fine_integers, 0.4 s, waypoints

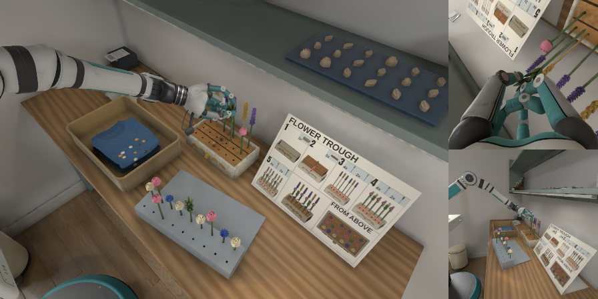R 851 -62 289, 72 -58 -38, 64 77 4, 24, tips 0 -13 148, -11 3 116, 13 19 146, -14 19 146, 21 7 90. Base. Camera 379 -506 847, 46 46 -76, 72 -69 2
85058,-6168,28937,6983,18542,-4190,2377,0,-1302,14774,-1067,334,11586,1346,1924,14569,-1362,1871,14568,2053,666,9032,0,0,0

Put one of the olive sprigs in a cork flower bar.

87850,-5417,25496,6790,18504,-4560,929,0,-981,14552,-1291,423,11155,1243,1681,14515,-1151,1619,14459,1995,693,9363,23,0,1
